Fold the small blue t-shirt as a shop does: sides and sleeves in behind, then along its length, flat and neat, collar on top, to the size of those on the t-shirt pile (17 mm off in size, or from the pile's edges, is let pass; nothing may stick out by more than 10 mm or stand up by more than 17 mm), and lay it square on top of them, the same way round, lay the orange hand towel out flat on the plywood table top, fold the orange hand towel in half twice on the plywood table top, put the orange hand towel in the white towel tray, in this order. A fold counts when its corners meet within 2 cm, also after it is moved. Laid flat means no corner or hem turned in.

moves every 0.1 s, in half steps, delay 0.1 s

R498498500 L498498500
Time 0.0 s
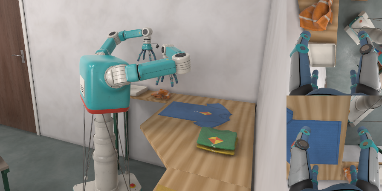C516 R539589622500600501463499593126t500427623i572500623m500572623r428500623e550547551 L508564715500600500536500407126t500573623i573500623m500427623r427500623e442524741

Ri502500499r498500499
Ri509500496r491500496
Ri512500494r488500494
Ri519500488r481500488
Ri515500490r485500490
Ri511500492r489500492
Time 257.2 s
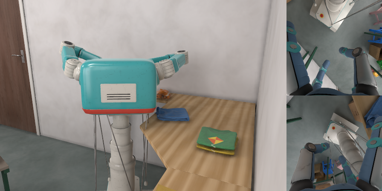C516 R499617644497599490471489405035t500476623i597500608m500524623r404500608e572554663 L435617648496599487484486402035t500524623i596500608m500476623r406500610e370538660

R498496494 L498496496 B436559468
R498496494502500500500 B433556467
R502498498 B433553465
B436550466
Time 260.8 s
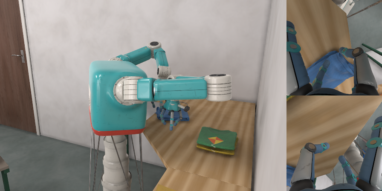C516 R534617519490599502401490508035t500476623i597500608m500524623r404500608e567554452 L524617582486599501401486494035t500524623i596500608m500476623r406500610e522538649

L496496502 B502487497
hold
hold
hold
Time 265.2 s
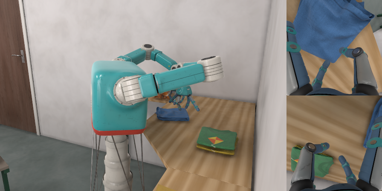C516 R555607550500600500575501567035t500476623i597500608m500524623r404500608e568542480 L556621620500600500404500527035t500524623i596500608m500476623r406500610e508544669

R500498504500508498500 L502498504
R503500510500518498500 L505498510500502500500
R509504517500528500500 L509498515500504500500
R511506521500534500500 L513498517500506500500
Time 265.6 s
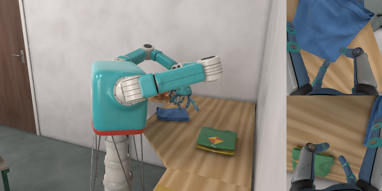C516 R555607551500600500579500562035t500476623i597500608m500524623r404500608e568542481 L557621621500600500404500527035t500524623i596500608m500476623r406500610e508544669

R513508521500536500500 L515500517500506500500
R513508523502534500500 L513500517
R511510525502532500500 L513500515500504498500
R511510525500532498500e497502524 L513500511500506498500
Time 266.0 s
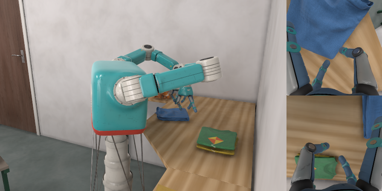C516 R558610556500600500592500540035t500476623i597500608m500524623r404500608e568544485 L560621625500600500405500531035t500524623i596500608m500476623r406500610e508545670

R511512527500530498500e494498528 L513502511
R513512527500526500500e494504530 L511502511500504500500
R511514527500526500500e496514530 L510504509
R511514527500524498500 L512502507502504500500
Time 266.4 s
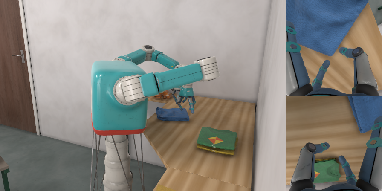C516 R561613562500600500598500518035t500476623i597500608m500524623r404500608e567544491 L563622627500600500406500534035t500524623i596500608m500476623r406500610e508546669

R510512529500522498500 L512502507
R510514529500520500500 L508504504500502500500
R510514529500518500500 L508504504500502500500
R510516529502518500500 L508504504500502500500
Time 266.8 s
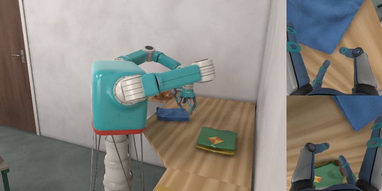C516 R564616568500600499600500501035t500476623i597500608m500524623r404500608e566547497 L566623629500600500407500536035t500524623i596500608m500476623r406500610e509547669

R510516531502516498500 L508504504500502500500
R510516531500512498500 L506504502
R510516531500510500500 L504504502
R510516531500508500500 L504506500
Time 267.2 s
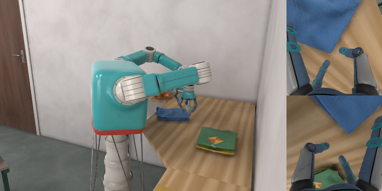C516 R566620575500600500599500489035t500476623i597500608m500524623r404500608e564551504 L568625629500600500407500537035t500524623i596500608m500476623r406500610e511548668

R510518533502508498500 L506506494
R510520533504506498500 L509508490
R510522535504506498500 L509510484
R510522535504504498500 L509510480
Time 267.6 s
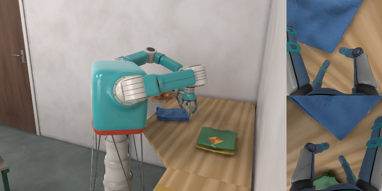C516 R569625582500600501599500483035t500476623i597500608m500524623r404500608e561556511 L570627629500600500407500537035t500524623i596500608m500476623r406500610e512550667

R506518528504502498500 L507508482
R505512522504502498500 L505504486
R501504512 L500500492
hold
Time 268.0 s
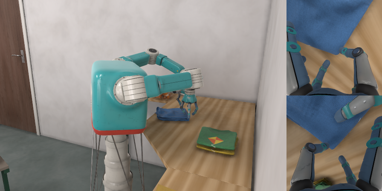C516 R571629588501600504598500481035t500476623i597500608m500524623r404500608e558561517 L571629625500600500407500537035t500524623i596500608m500476623r406500610e515551665

hold
R498498498
R498500498 L498500500
R498510500 L500510500
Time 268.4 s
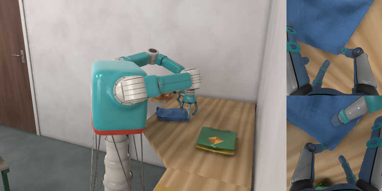C516 R571630589501600504598500481035t500476623i597500608m500524623r404500608e558561517 L571629625500600500407500537035t500524623i596500608m500476623r406500610e515552665

R498522500 L502522500
R496530500e496512506 L502530500
R496530500 L502532500
R496528500 L502530500
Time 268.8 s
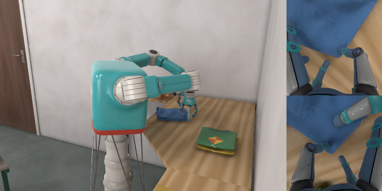C516 R570634589501600504598500481035t500476623i597500608m500524623r404500608e557563517 L572634625500600500407500537035t500524623i596500608m500476623r406500610e517554664

R496528500 L500528498
R498518500 L500516500
hold
Rt500496502
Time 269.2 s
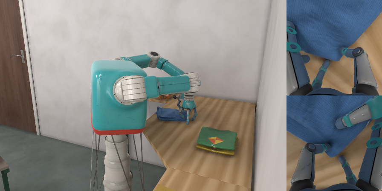C516 R570639589501600505598500481032t500479621i597500608m500524623r404500608e556566518 L572639625500600500407500537034t500524623i596500608m500476623r406500610e518557663

hold
Rt500499503m500497500 Lt500498501m500502500r498500498
R500510498t500500501i499500501m500493498r501500501 L498506500t500497499i499500501m500506498r499500499
R498510498498500500500t500499502i499500500m500496500r501500500 L496506502t500501501i501500500m500504500r498500498
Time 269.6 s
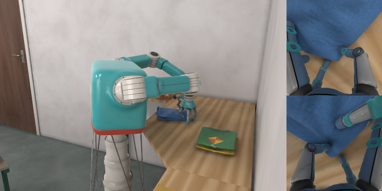C516 R570639589500600505598500481032t500479621i597500608m500524623r404500608e556566518 L572639625500600500407499537034t500523623i596500608m500476623r406500610e518557663

R498510500t500501500i499500501m500493498 L496506502t500495498i499500501m500508497r498500498
R496510500496500498500t500508497i496500503m500485493r503500502 L496506502t500487495i495500504m500518491r500500499
R496508500496500498500t500500502i501500499m500498500r498500499 L494506504t500478488m500530480r502500502
R498508498t500499501i501500500m500497499r499500499 L494504504t500478487i495500504m500530478r504500503
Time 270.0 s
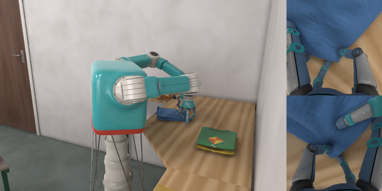C516 R568639589500600504598501481015t500485619i594500610m500513620r406500610e556566519 L571639625500600500407500537013t500515620i592500612m500489618r408500612e517557664

R498506498t500507497i498500501m500485492r502500502 L494502504t500483490i496500503m500521484r505500503
R496508500496500500500t500517490i495500504m500471479r505500504 L494500504i497500502m500520485r505500503
R494506500t500519489i493500506m500471477r505500504 L494500504i497500502m500521485r506500504
R494504498i495500504m500477482r505500504 L494502504t500483489m500522484r506500503
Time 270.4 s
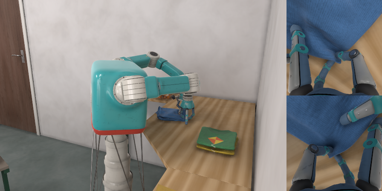C516 R567640590499600502598501481004t500489617i590500614m500506617r407500611e555567520 L570639625500600500407500537004t500510619i586500617m500494616r414500616e516557665

R496504498498500498500i497500502r505500504 L494502504t500482488m500523483r506500503
R494504500r506500504 L492502506t500481488m500524483r506500503
R494504500496500500500t500516490i498500501m500476481r506500504 Lm500524482r505500503
R496504498i497500502m500475481r506500504 L494504504t500480487m500525481r505500502
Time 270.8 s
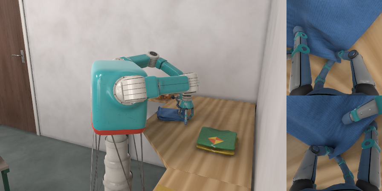C516 R567639590500600501598500481003t500490618i586500616m500506617r413500616e555566521 L570639626500600500407500537003t500510620i584500618m500494618r420500620e515557665

Rt500517490i496500503r506500503 Lt500480486m500526480r504500502
Ri495500503r506500503 Lm500526479
Rt500517489i498500501m500474480r505500503
Rt500517488r505500502 Lm500527478
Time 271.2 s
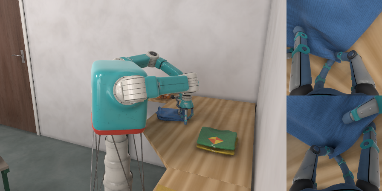C516 R567639590500600501598500481003t500490619i584500618m500507618r420500619e555566521 L569639626500600500407500537003t500509620i584500618m500493619r425500622e515556665

Rt500518488i498500501m500473479r504500502
Ri497500502
Rm500473478
hold
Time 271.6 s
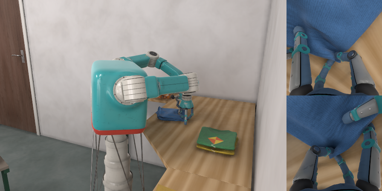C516 R567639590500600501598500481003t500491619i583500619m500507619r424500622e555566521 L569639626500600500407500537003t500509620i584500618m500493619r425500622e515556665

Ri499500500
hold
hold
Ri497500502
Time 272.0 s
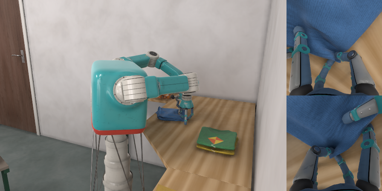C516 R567639590500600501598500481003t500491619i581500619m500507619r425500622e555566521 L569639626500600500407501537003t500509620i584500618m500493619r425500622e515556665

Ri495500502
Ri496500502
hold
Ri497500501
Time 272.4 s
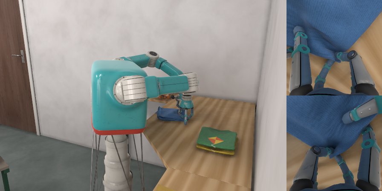C516 R567639590500600501598500480003t500491619i579500620m500507619r425500622e555566521 L569639626500600500407501537003t500509620i584500618m500493619r425500622e515556665

hold
Ri497500501
hold
Ri498500501
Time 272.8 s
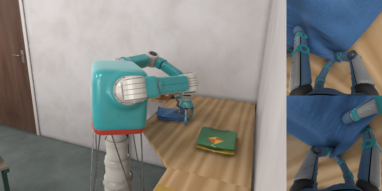C516 R567639590500600501598500480003t500491619i577500621m500507619r425500622e555566521 L569639626500600500407501537003t500509620i584500618m500493619r425500622e515556665

hold
hold
hold
hold
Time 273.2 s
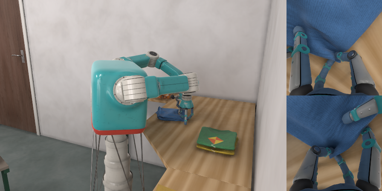C516 R567639590500600501598500480003t500491619i577500621m500507619r425500622e555566521 L569639626500600500407501537003t500509620i584500618m500493619r425500622e515556665

hold
hold
hold
hold
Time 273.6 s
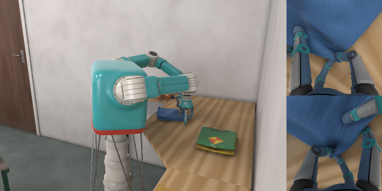C516 R567639590500600501598500480003t500491619i577500621m500507619r425500622e555566521 L569639626500600500407501537003t500509620i585500618m500493619r425500622e515556665

Li500500499
hold
hold
hold
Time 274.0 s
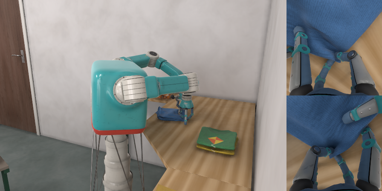C516 R567639590500600501598500480003t500491619i577500621m500507619r425500622e555566521 L569639626500600500407501537003t500509620i583500618m500493619r425500622e515556665

Li501500499
hold
hold
hold
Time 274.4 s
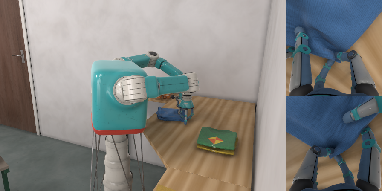C516 R567639590500600501598500480003t500491619i577500621m500507619r425500622e555566521 L569639626500600500407500537003t500509620i583500619m500493619r425500622e515556665

hold
hold
hold
hold
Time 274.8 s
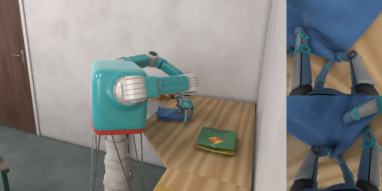C516 R567639590500600501598500480003t500491619i577500621m500507619r425500622e555566521 L569639626500600500407500537003t500509620i583500619m500493619r425500622e515556665

hold
hold
R492498496 L492496502
R488490493498500500500 L488488499
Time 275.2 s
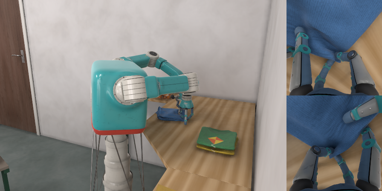C516 R566639590500600501598500480003t500491619i577500621m500507619r425500622e555566520 L569639626500600500407500537003t500509620i582500619m500493619r425500622e515556666

R488476491498502500500 L486476497
R487464489 L486462493t500480485
R489456489 L487452489e492466502
R495452488 L487450487
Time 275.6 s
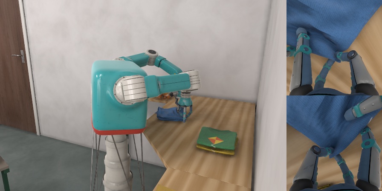C516 R564634588500600500598500480003t500490619i576500621m500507619r425500622e556563519 L567633625500600500407500537003t500510620i581500620m500493619r425500622e514554666

R501448486 L489448485
R505444484500496500500m500473477 L489446483500496500500
R511440475500490498500 L487440473498490498500
R518434467502484498500 L490434463498484498500
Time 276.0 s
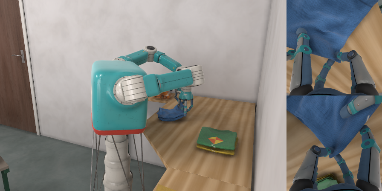C516 R565621584501600500599499483003t500490620i576500622m500507619r425500622e560554513 L564621620501600500406501534003t500510620i581500620m500493619r425500622e512545667

R522430459502478498500 L492430458498478498500
R527432455502474496500 L497432454498474498500
R531436456502472496500 L501436450498472498500
R533440456502472496500 L505440450496470500500e516466471
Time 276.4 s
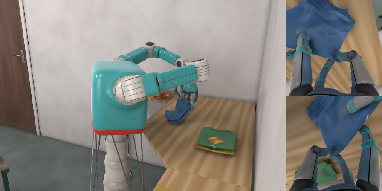C516 R570609576503600502600497499003t500490619i576500622m500507619r425500622e563548505 L563608612502600499402502519003t500510620i581500620m500494619r425500622e512540664

R537446456500472496500 L511446451496470500500
R538450458498470496500 L515450451496472498500
R546454463498468494500 L519454449496470498500
R554456463498468494500 L521454445496468500500
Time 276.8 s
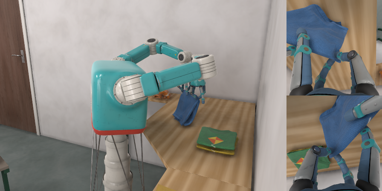C516 R579597567505600503598494521003t500490620i576500622m500506619r425500622e565543494 L566597601504600497400503497003t500509620i581500620m500494619r425500622e516534658

R560458463498468494500 L523456441498466500500
R564460464498466492500 L525460439496464498500
R568462462496464492500 L528462435496464498500e525478443
R566468462496464492500 L528468433496466498500e525480439
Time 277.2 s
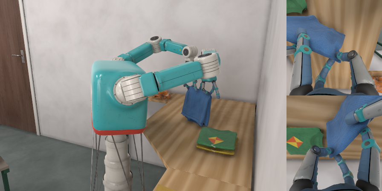C516 R593589559510599505589489544003t500490620i576500622m500506619r425500622e566540488 L572589588505600496404503471002t500509620i581500620m500494619r425500622e522530648

R564476462496466494500 L530476434496468498500e525488439
R560482459494468496500 L530482436496468500500e526494437
R560486459494468496500 L532486434496466500500
R558490459494468496500 L534490430496468500500
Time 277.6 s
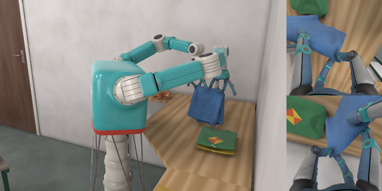C516 R607585551513599504575488565003t500490620i576500622m500506619r425500622e567540485 L579584574506600495415503448002t500510620i581500620m500494619r425500622e527526634

R556492459494468498500 L536492428494470500500
R552494459494472498500 L534494428494472500500
R543496454494478498500 L530496430494480500500
R527502449494488500500e503502480 L520502433492488500500
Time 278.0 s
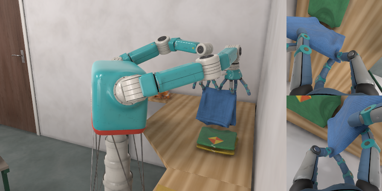C516 R621584541514599503557489581003t500490620i576500622m500506619r425500622e567541484 L588583557507599492429500430002t500510620i580500620m500494618r425500622e534529614

R500522438496494506500e505504446 L498522432490494499500
R474544432498498508500 L476546431490498501500
R464556430499500510500t500519486 L466556430490502501500
R466554436499500510500m500474478 L464554436492502502500
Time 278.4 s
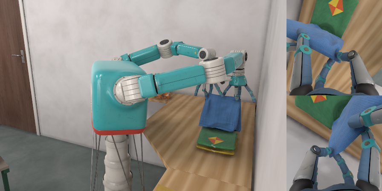C516 R619591529510600501556494583002t500490620i576500622m500506619r425500622e568543474 L586591543507599486431494428002t500510620i580500620m500494618r425500622e535533608

R471548446499500510500 L469548448492500502500
R475544452498500508500 L475544452492500502500
R478538457498500506500 L480538457494500502500
R482534463500500506500 L482534463494500502500
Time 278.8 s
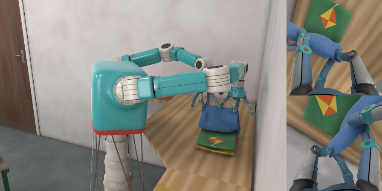C516 R613602516503600500556498583002t500490620i576500622m500505619r425500622e568549457 L579602531505598480430489429002t500510620i580500620m500494618r425500622e537540602

R486526473500500506500 L486526473496500502500
R489516483 L491518483e499506490
R494506492500500502500 L496508494498500500500
hold
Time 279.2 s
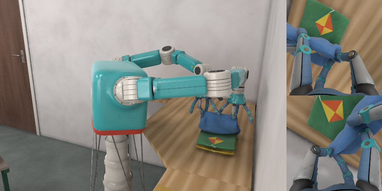C516 R611607512500600500556500583002t500490620i576500622m500505619r425500622e567551454 L577607527504598478430487429002t500510620i580500620m500494618r425500622e538542600

L498496500
hold
hold
hold
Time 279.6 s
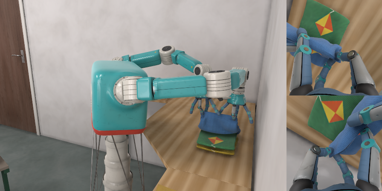C516 R611607512500600500556500583002t500490620i576500622m500505619r425500622e567551453 L577607527504597478430487429002t500510620i580500620m500494618r425500622e538542600

hold
hold
hold
hold
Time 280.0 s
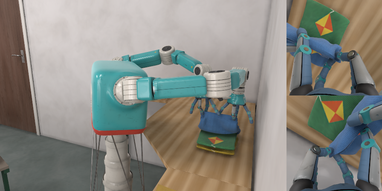C516 R611607512500600500556500583002t500490620i576500622m500505619r425500622e567551454 L577607527504597478430487429002t500510620i581500620m500494618r425500622e538542600

hold
hold
hold
hold
